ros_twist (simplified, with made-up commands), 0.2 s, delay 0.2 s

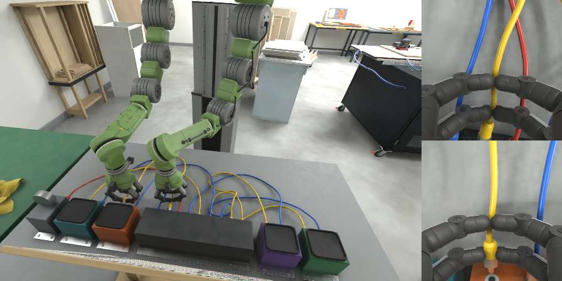R 593 -54 34, 0 0 -100, -28 96 0, 0, tips 18 -8 130, 18 6 131, -18 11 129, -18 -14 130. L 520 94 36, -5 -2 -100, -48 88 1, 0, tips 18 9 132, 18 -6 132, -18 -7 131, -18 9 131. Base. Camera 882 398 662, -73 -31 -61, -41 91 3

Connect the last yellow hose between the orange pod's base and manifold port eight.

right_twist: {linear: {x: 0.033, y: 0.006, z: -0.003}, angular: {x: 0.00, y: 0.00, z: 0.00}}
right_gripper: {position: 0.000}
right_thumb: {thumb_x: 0.000, thumb_y: 0.000, thumb_z: 0.000}
right_index: {index_x: 0.000, index_y: 0.000, index_z: 0.000}
right_middle: {middle_x: 0.000, middle_y: 0.000, middle_z: 0.000}
right_ring: {ring_x: 0.000, ring_y: 0.000, ring_z: 0.000}
left_twist: {linear: {x: 0.028, y: 0.017, z: -0.001}, angular: {x: -0.01, y: -0.07, z: -0.33}}
left_gripper: {position: 0.000}
left_thumb: {thumb_x: 0.000, thumb_y: 0.000, thumb_z: 0.000}
left_index: {index_x: 0.000, index_y: 0.000, index_z: 0.000}
left_middle: {middle_x: 0.000, middle_y: 0.000, middle_z: 0.000}
left_ring: {ring_x: 0.000, ring_y: 0.000, ring_z: 0.000}
cmd_vel: {linear: {x: 0.000, y: 0.000}, angular: {z: 0.00}}
